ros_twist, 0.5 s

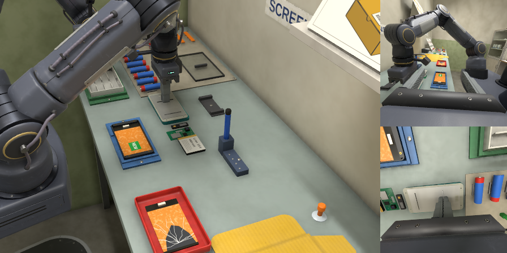R 497 -25 23, 0 0 -100, 23 97 0, 1. L 371 101 164, -20 -98 0, -98 20 0, 94. Base. Camera -14 -908 640, 46 68 -58, 83 -55 1

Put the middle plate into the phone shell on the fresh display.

right_twist: {linear: {x: -0.025, y: -0.012, z: 0.036}, angular: {x: 0.00, y: 0.00, z: 0.00}}
right_gripper: {position: 0.000}
left_twist: {linear: {x: 0.000, y: 0.000, z: 0.000}, angular: {x: 0.00, y: 0.00, z: 0.00}}
left_gripper: {position: 0.094}
cmd_vel: {linear: {x: 0.000, y: 0.000}, angular: {z: 0.000}}
